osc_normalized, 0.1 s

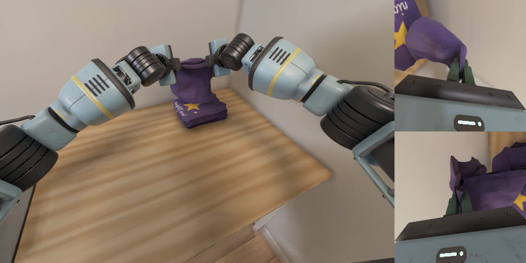R 831 -120 229, 87 23 -44, -42 -13 -90, 8. L 784 5 240, 87 -36 -34, 41 14 90, 8. Base. Head -6 45. Camera 210 -8 469, 70 -7 -71, -10 -99 0

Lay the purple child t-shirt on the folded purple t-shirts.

[0.023, 0.007, -0.023, 0.000, 0.000, 0.000, 0.93, 0.024, 0.006, -0.023, 0.000, 0.000, 0.000, 0.87, 0.000, 0.000, 0.000, 0.000, 0.000]
